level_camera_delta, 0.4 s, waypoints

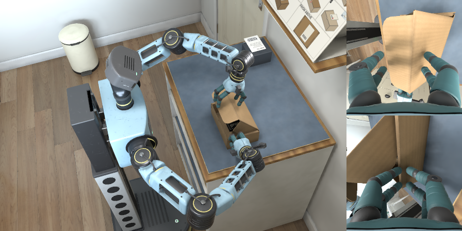R 135 1339 894, -21 56 80, 14 83 -55, 8, tips 19 -12 131, 19 12 131, -19 12 131, -19 -12 131. L 112 1226 1021, -25 97 -6, 94 25 24, 79, tips 18 47 131, 19 -49 131, -19 -48 132, -19 47 131. Base. Camera 1422, -8 78 62, 100 10 0

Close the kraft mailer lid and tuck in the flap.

R501503501499500500497t500503500i500501500m500501500r500503500 L510510503500500502494t500497500i500504500m500504500r500497500 B500500500
